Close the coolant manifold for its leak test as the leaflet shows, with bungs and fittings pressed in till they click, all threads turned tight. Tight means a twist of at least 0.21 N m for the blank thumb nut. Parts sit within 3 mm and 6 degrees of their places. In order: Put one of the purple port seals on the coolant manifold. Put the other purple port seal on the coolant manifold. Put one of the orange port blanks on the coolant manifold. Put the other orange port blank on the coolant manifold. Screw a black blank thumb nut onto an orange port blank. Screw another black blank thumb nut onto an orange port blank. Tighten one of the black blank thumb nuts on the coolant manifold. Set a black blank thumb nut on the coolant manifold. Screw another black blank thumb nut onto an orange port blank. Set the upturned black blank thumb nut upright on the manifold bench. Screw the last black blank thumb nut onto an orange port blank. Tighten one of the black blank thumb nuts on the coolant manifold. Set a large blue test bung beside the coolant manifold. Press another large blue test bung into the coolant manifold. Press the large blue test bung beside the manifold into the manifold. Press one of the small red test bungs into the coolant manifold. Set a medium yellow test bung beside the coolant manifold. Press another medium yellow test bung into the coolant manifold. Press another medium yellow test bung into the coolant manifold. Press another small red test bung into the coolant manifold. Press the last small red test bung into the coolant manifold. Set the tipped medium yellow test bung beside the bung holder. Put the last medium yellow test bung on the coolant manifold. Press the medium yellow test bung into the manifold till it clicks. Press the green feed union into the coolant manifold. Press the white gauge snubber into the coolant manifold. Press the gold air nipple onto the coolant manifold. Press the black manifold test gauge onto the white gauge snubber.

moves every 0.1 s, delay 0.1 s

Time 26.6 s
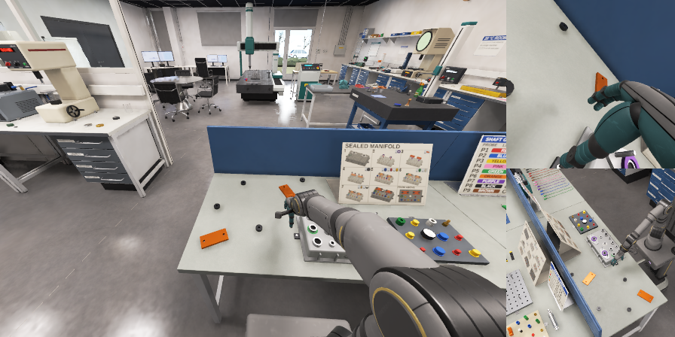C536 R534633355501600500499500600074t513496605i520583605m505583606e545550260

R415517490500488501500
R415518490500488501500
R415519490500487501500
R416519490500487501500
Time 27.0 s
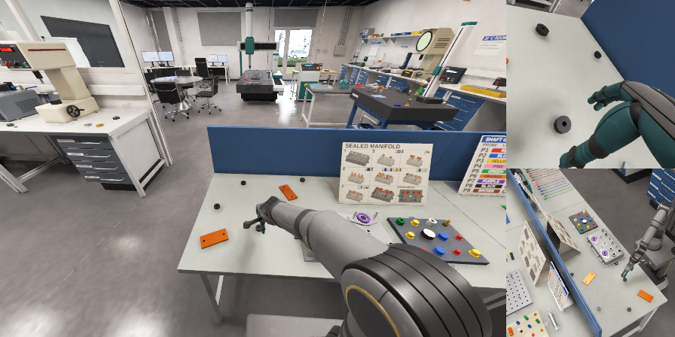C536 R507639352501600501485500599074t513496605i520583605m505583606e539550265

R417519490500487501500e461512519
R421519490500488501500
R427517491500489501500
R442514493500491500500
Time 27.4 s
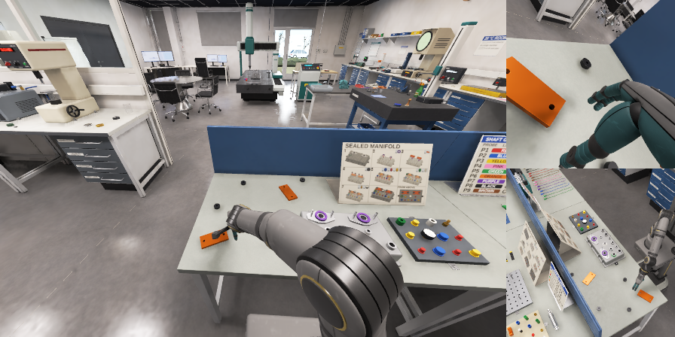C536 R477645348501600500470500595074t513496605i520583605m505583606e524555273

R458510495500493501500
R476506497
R488502499500498501500
hold
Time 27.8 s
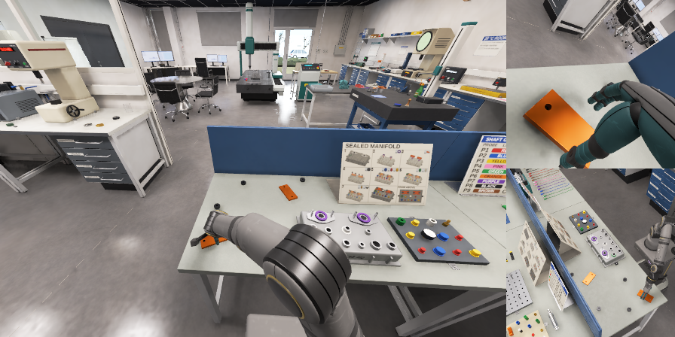C536 R464649347500600500463500593074t513496605i520583605m505583606e519558275

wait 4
R502499501
hold
R502499501
hold
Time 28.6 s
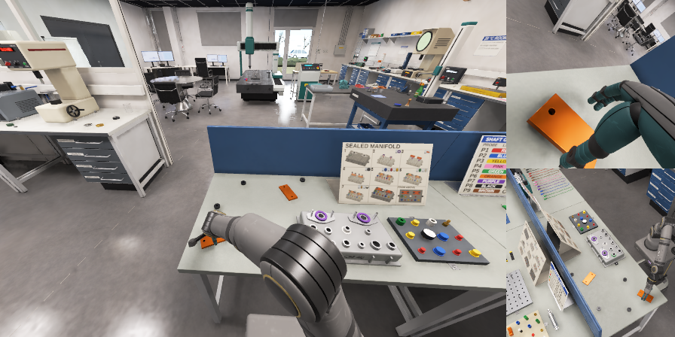C536 R463649347500600500463500593074t513496605i520583605m505583606e518558275

hold
R502506500t500505500i500494500m500496500
R502513499
R502518499t500504500i500494500m500496500
R501517499t500504500i500494500m500496500
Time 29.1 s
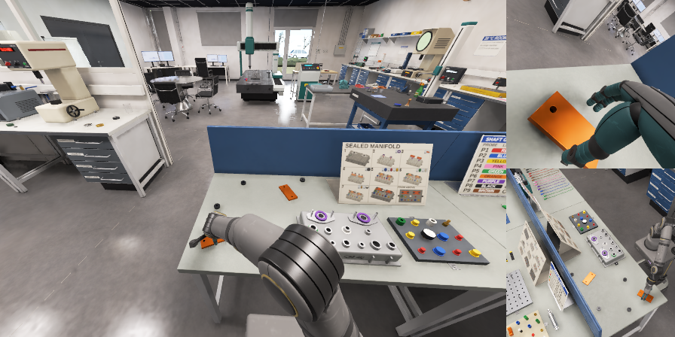C536 R463651347500600500463500593066t513500605i520578605m505579606e518558275

R501512500t500504500i500494500m500495500
R501507500t500504500i500494500m500495500
Rt500504500i500494500m500495500
Rt500504500i500495500m500495500
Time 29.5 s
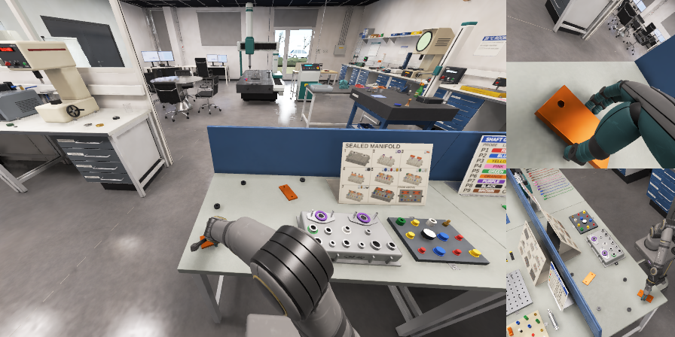C536 R463655347500600500463500593055t513504605i520571605m505574606e515560276

Rt500504500i500495500m500495500
Rt500501500i499500500m500495500
Rt500499500m500495500
Rm500495500
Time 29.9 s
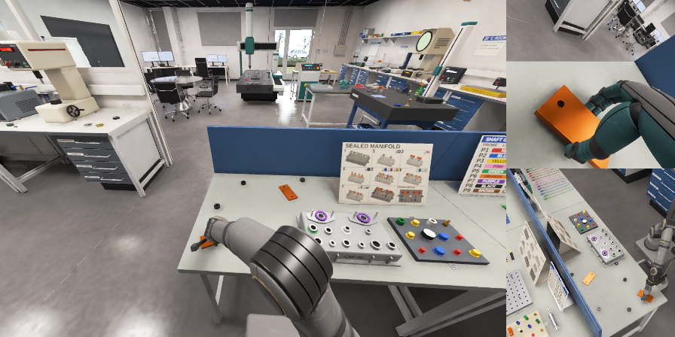C536 R463655347500600500463500593050t513506605i520569605m505569605e515560276

Rm500499500
Rt500511500i500495500m500496499
Rt501522498i500490499m500491498
Rt502529495i499486498m500487496
Rm500487497
Rt502528494i499485497m500485496
R502495501
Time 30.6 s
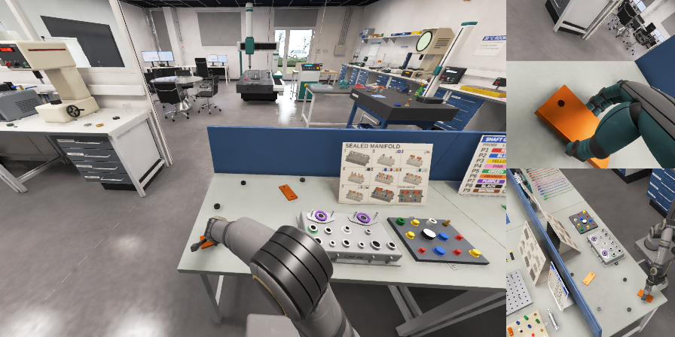C536 R463655347500600500463500593046t513508605i519567605m505567605e515560276

R503488502t502527495i499486498
R513479507500502500500t501525495i499487498m499487497
R529472514500504500500t501522497i499489499m499489498
R546466521500506500500t501519497i499490499m499491498
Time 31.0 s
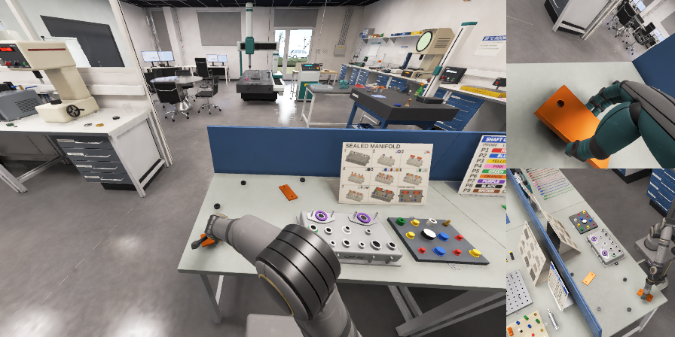C536 R465652348500600500463500593046t513508605i520567605m505567605e517559276

R559463527500507500500t501517498i500491499
R565462529500508500500t501516498i500492499m500492498
R568462530500508500500t501515498
R570463529500508500500t501516498
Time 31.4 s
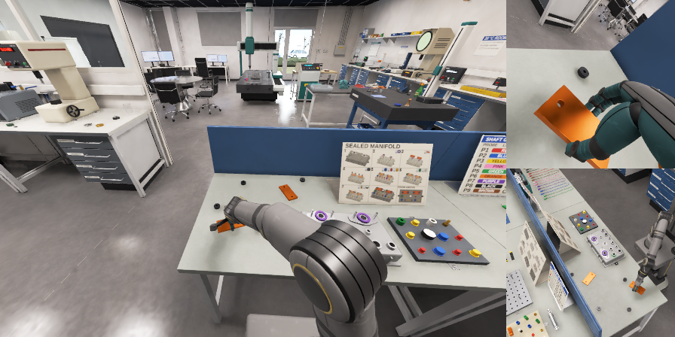C536 R482640356500600500471500596047t513508604i520567605m505567605e528554274

R573465526500509500500t501517498
R575468522500509500500t501519498i499491499m500491498
R578472518500509500500t501520498i499490499m500490498
R580477513500509500500
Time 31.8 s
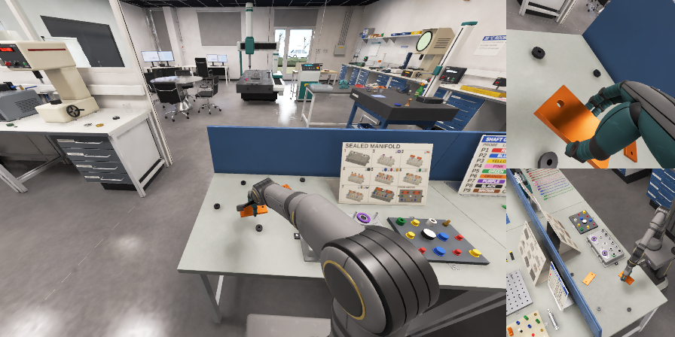C536 R505629364500600500480500598047t513507604i520567605m506567605e537552271

R582482508500509500500
R583487502500509500500
R584491497500509499500
R584495493500509499500t501521497
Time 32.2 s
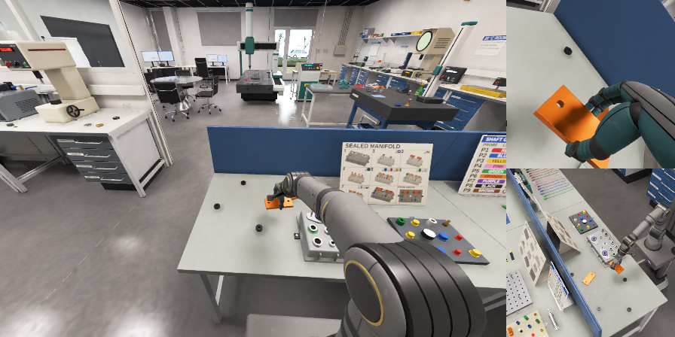C536 R535623366500600501491499600046t513507605i520567605m506567605e543550266

R584498490499509499500t501523497i499489499m499489498
R581500489500509500500t501522497m499490498
R577501489500508500500t501521497i499490498
R563505490500507500500t501520498m500491498
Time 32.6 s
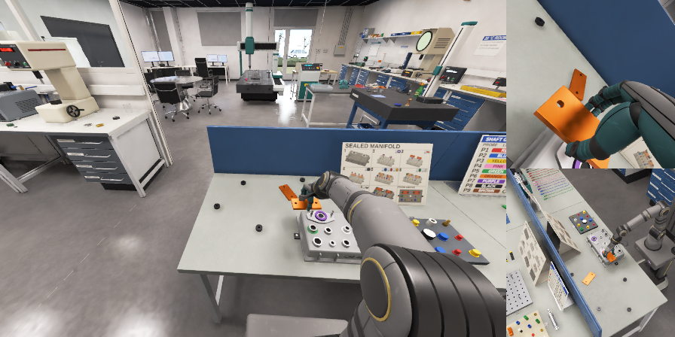C536 R560623363500600500501500600046t513508605i520567606m505567605e545550265

R544511493t501519498i499491499
R525513496t501518498
Rt502521497i499490499m500490498
Rt502523496i499489498m500489497
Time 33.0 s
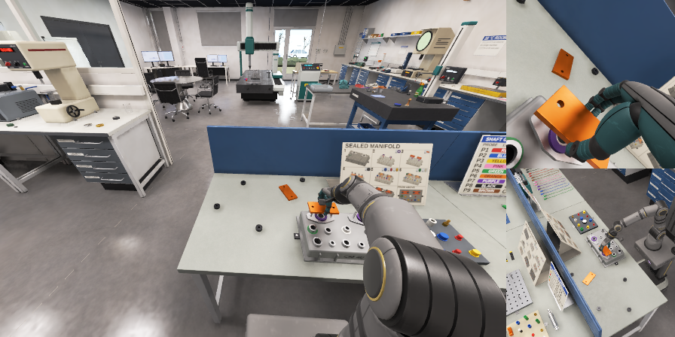C536 R571626361500600500505500600047t513507605i519567605m505567605e546551267

hold
Rt501522497
Rt501520498i500490499m499491498
Rt501518498i500491499
Rt500517498i500492499m499492498
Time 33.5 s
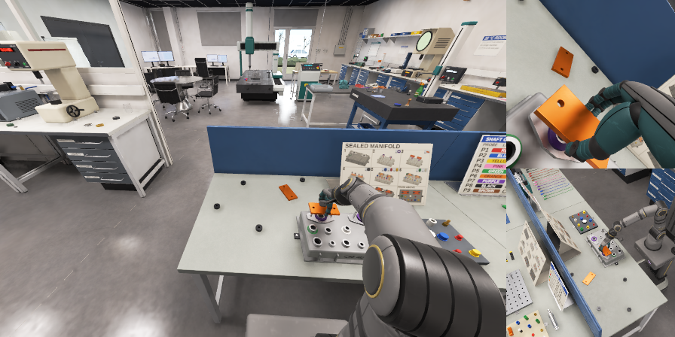C536 R572627361500600500505500600046t514507605i520567605m506567605e547551268

R500500501i499492499
R499500501t500516498m500493498
hold
Rt501517498m500492498
Rt501519498i499491499m500491498
Rt501520498i499490499
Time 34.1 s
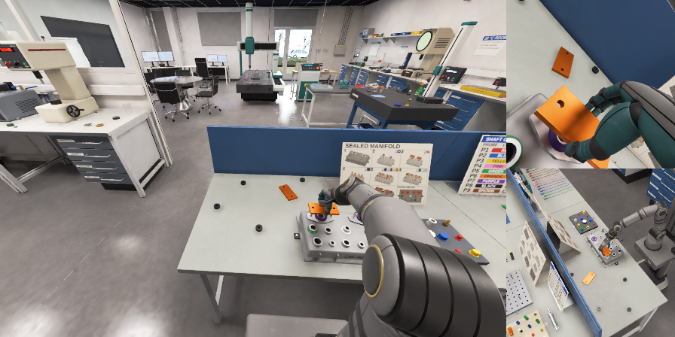C536 R572627361500600500505500600047t513507604i520567605m505567605e547551268

hold
R501500500
R502501500501500500500
R502503501
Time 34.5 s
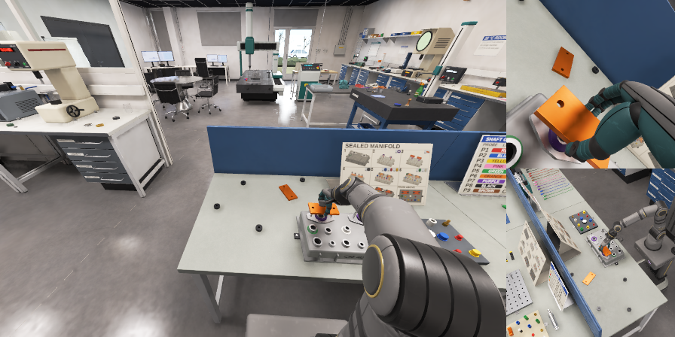C536 R572627361500600500505500600046t513508605i519567605m505567605e547551268

R502505501
R501507501501500500500
R501510501
R500513500
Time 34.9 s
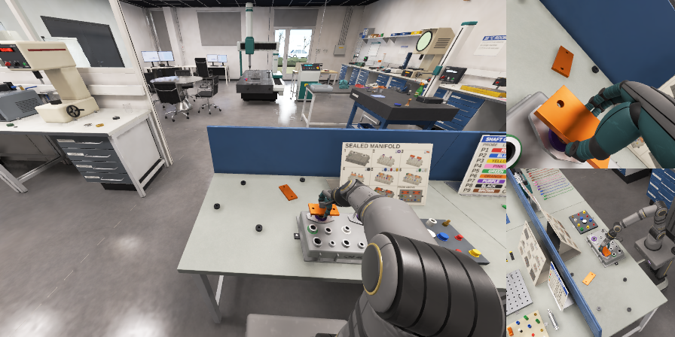C536 R572629362500600501505499600046t513507605i519567605m505567605e547551268

R501515500
R501516500
R501513500
R500510500
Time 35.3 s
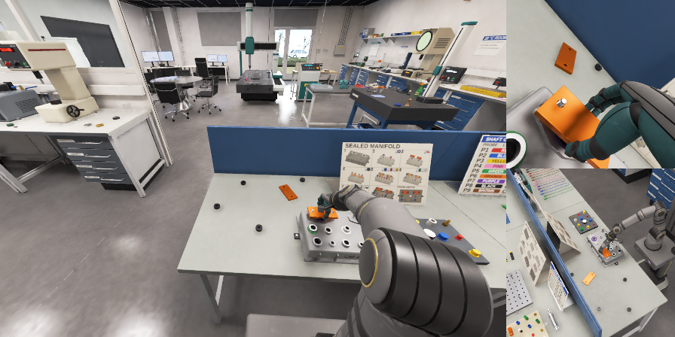C536 R572634362500600502505498600046t513507605i519567605m505567605e547551270

R500506500
R500504500
hold
hold
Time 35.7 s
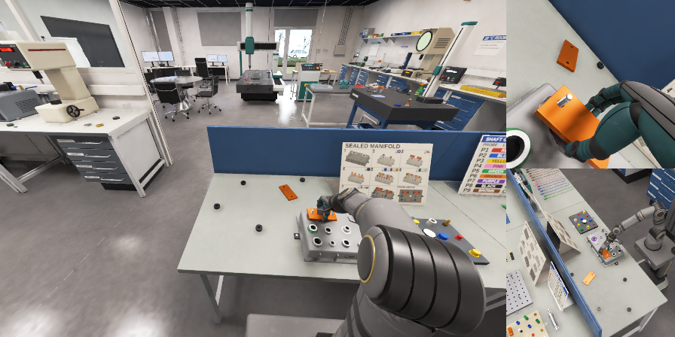C536 R572636361500600502505498600046t513507605i519567605m505567605e547552271

hold
R500500501500499500500t500515499i500493499m500493499
Rt500505500i500498500m500498500
Rt500499500i500501500m500501500
R500498500t500499500i500501500m500501500
R499492499500501500500t500499500i500502500m500502500
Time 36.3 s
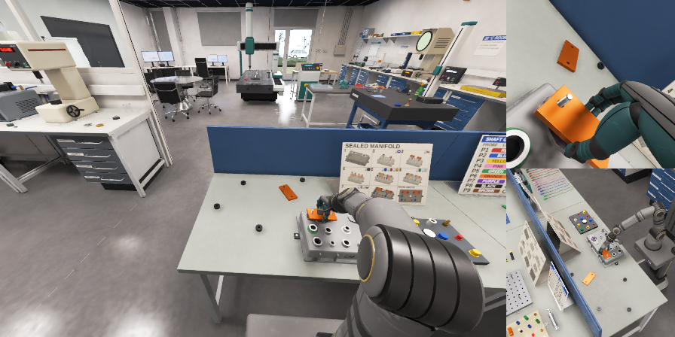C536 R572636362500600502504498600049t513506605i520568605m505568605e547552272

R497485496500504500500t500498500i500502500m500502500
R489482490499511500500t500495500i500507500m500507500
R482484483499519501500t500491500i500512500m500512500
R477488485499525500500t500491500i500512500m500512500
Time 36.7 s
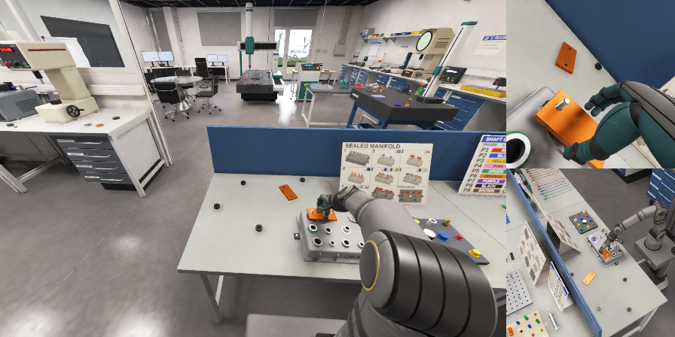C536 R571633360500600501508499600055t513503605i520571606m505571605e546551268

R477494498500530500500t500495500
R479500513500533500500
R482507531500537500500
R483512546501540499500
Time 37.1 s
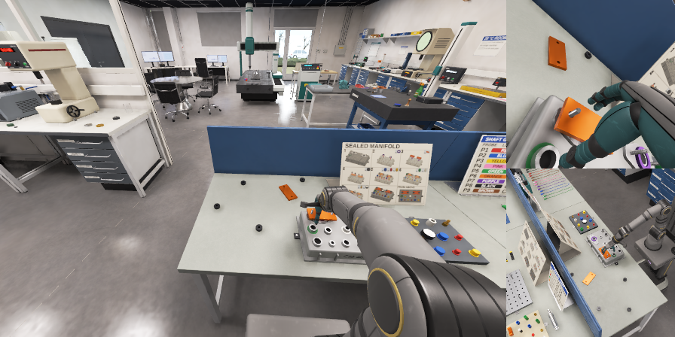C536 R564630358500600500537500593075t513495605i520583606m505583606e545550263

R485517558501543499500
R486520565501544499500
R487527562501542500500
R489534556501537500500
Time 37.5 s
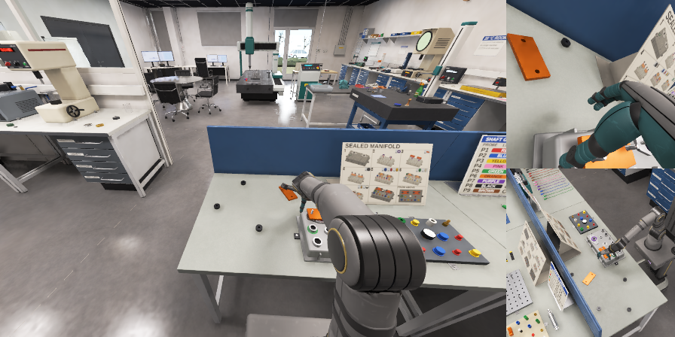C536 R558635374500600500574500568075t513495605i520583606m505583605e540556283

R492537540501527500500
R495535524500516500500
R498525510
hold
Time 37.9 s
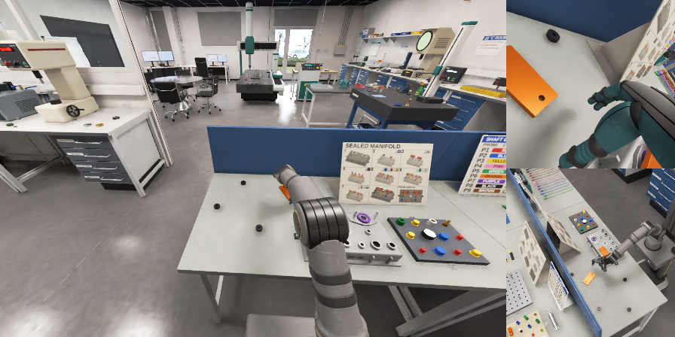C536 R555645388500600500592500539075t513495605i520583606m505583605e535570302

R501505501501501500500
hold
R501500500
hold
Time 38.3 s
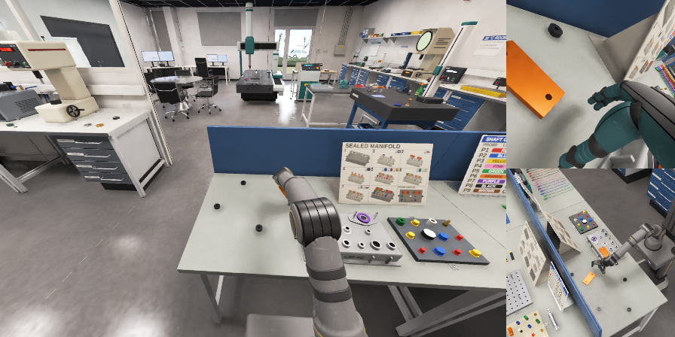C536 R555649389500600500593500537075t513495605i520583606m505583605e534573304

hold
hold
hold
R501499499
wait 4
B507502500
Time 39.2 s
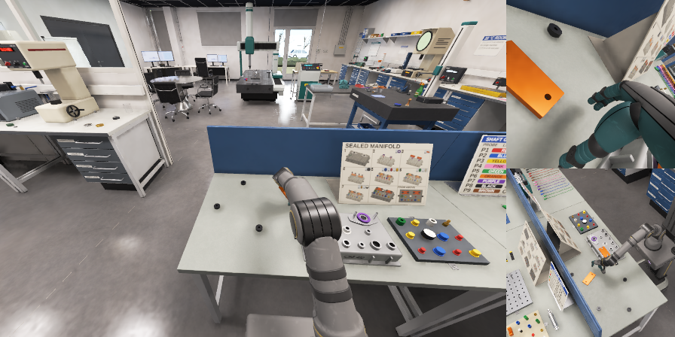C536 R555649389500600500593500537075t513495605i520583606m505583605e534572304

B520507500
B535513500
B545516499
B547516499
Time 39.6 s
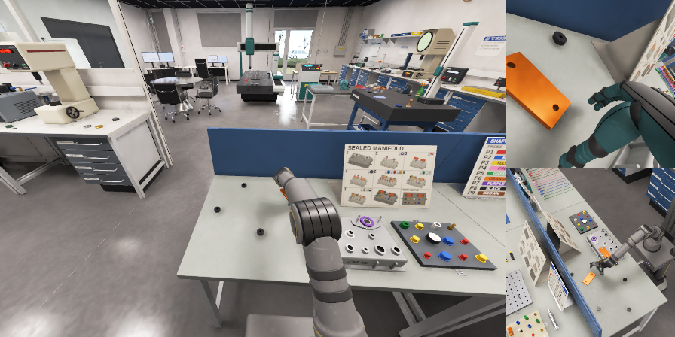C536 R555649390500600500593500537075t513495605i520583606m505583605e534572305

B540514499
B526509500
R501498498
hold
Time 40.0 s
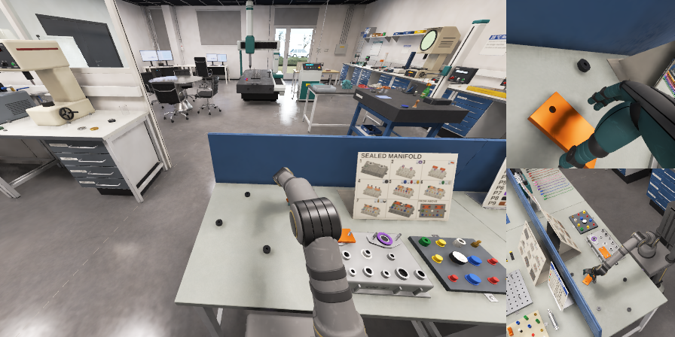C536 R555649389500600500593500537075t513495605i520583606m505583605e534572303

hold
hold
hold
hold
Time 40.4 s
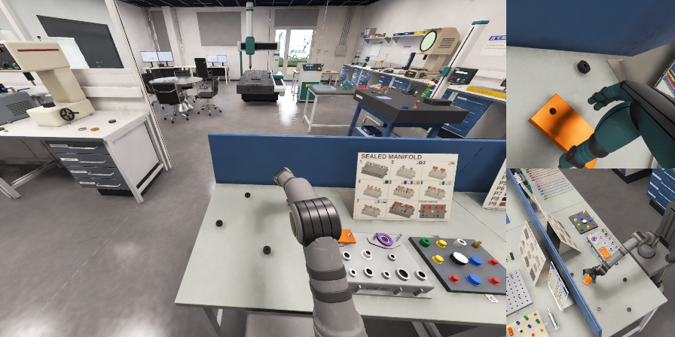C536 R555649389500600500593500537075t513495605i520583606m505583605e534572304

R501506499t500501500i500499500m500499500
R501513499t500505500i500496500m500495500
R501518499
R501518499t500504500i500496500m500495500
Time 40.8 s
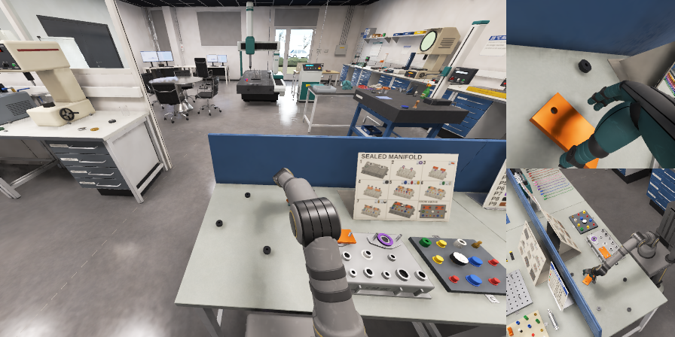C536 R555650389500600500593500537072t513497605i520581606m505581605e534573305

R501512499t500504500i500496500m500495500
R501507499t500504500m500495500
R500503500t500504500i500496500m500495500
Rt500504500i501496500m500495500
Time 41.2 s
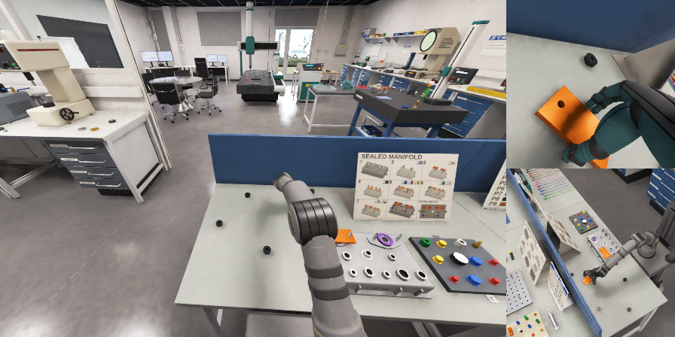C536 R555655389500600500593500537059t513503605i519576606m505574605e533574306

Rt499504500m500495500
Rt500504500i500496500m500495500
Rt500504500i500496500m500495500
Rt500504500i500496500m500498500
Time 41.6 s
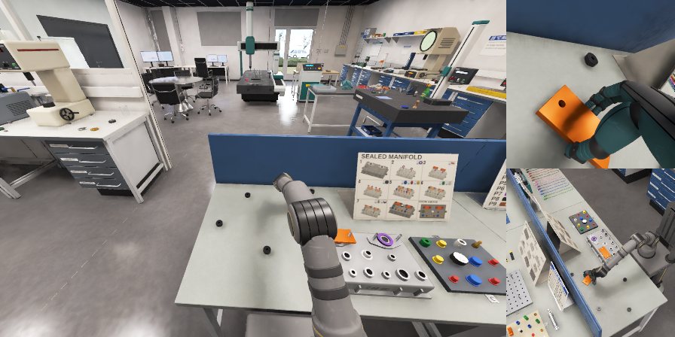C536 R555655389500600500593500537050t513507605i520570606m505570605e533574306

Rt500499500i500496500m500500499
Rt500500499i500500499m500499500
Rt500511499i499495499m500494499
Rt501523497i499491499m500489498
R502496499500499500500t502528495i499487499m500486497
R503488498
R512480492500495500500t502528494i499485498m499484496
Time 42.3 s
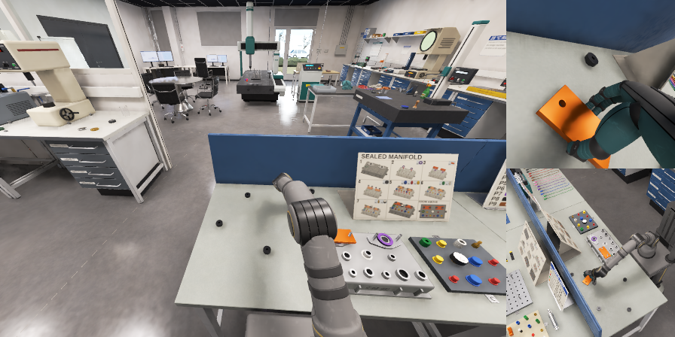C536 R555655389500600500593500537046t513509604i520569605m506569605e533574306

R525474480500488500500t502527494i499486498m499485497
R540471468500480500500t502525495i499487498m499486497
R551469459500475500500t501523496i499489499m500488498
R556468454500472501500t501519497i499490499m500489498
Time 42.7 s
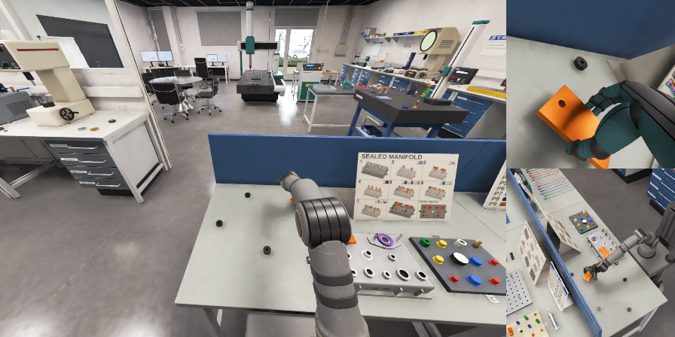C536 R562648384500600500589500546046t513509604i520568605m505568605e537567299

R558467452500471500500t501517498i499492499m500491498
R557468452500471500500t501514498i499493499m500492498
R555469454500472500500t501513499
R554471456499473500500
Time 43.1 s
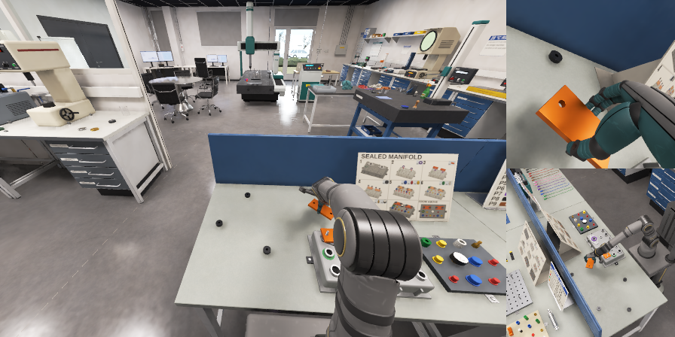C536 R579638369500600500570500572047t513509605i520568605m506568605e546555281

R554473457499474500500t501518498i500492499m499491498
R554474458499474499500t501524496i500490499m499489498
R555475456500472499500t501525496i500489499m499488498
R557477454501471499500t501524496
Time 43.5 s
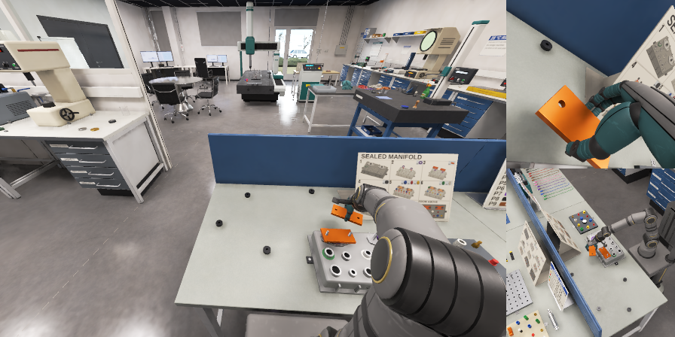C536 R599629353500600499544501590046t513509605i520568605m505568605e552551267

R557482454501471500500t501523496
R554490457501473500500t501521496i499490499m500489497
R541501467501479500500
R527511478501486500500t501519497i499491499m500490497e523506502
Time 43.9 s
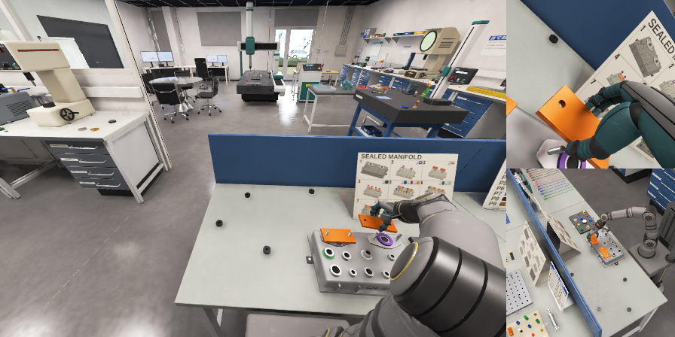C536 R614624341500600500518501598046t513509604i520568605m505568605e556552267

R513512489t501518498i499492499m500491498
Rt500517498i499493499m500492498
Rt500516498
hold
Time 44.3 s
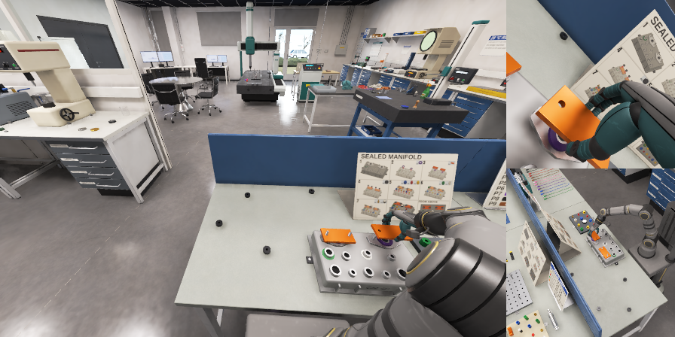C536 R621627335500600501506499600047t513508604i520568605m505568605e562553267

Rt501517498
Rt501518498i500492499m500491498
R500500501
R500502501500500499500
R500504502500500498500
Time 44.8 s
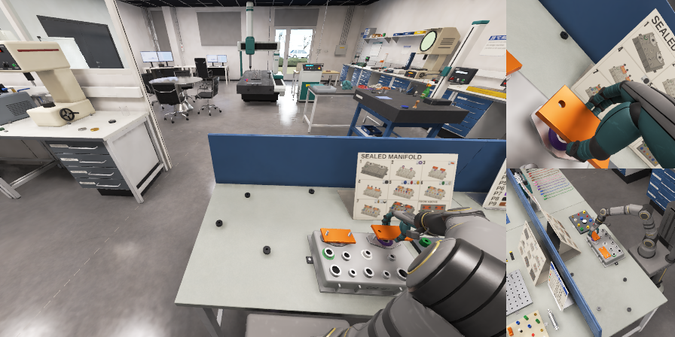C536 R621627335500600500506500600047t513508604i520568605m506568605e562553267

R500506501
R500508501t501519498m499490498
R500511501
R500514501
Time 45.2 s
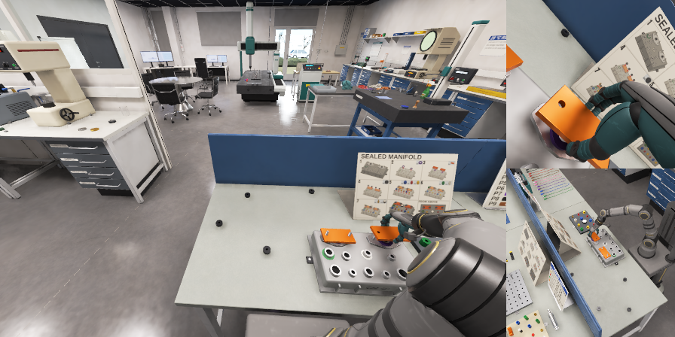C536 R621630335502600500506500600047t513508604i520568605m505568605e562554267

R500515501t501521497i499491499
R500515500
R500512500m500489498
R500508500
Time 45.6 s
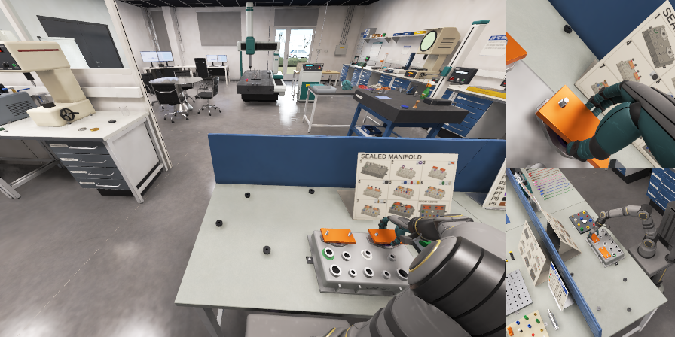C536 R621635335501600500505500600046t513508604i520568605m505568605e564554268

R500505501
hold
hold
R500500500
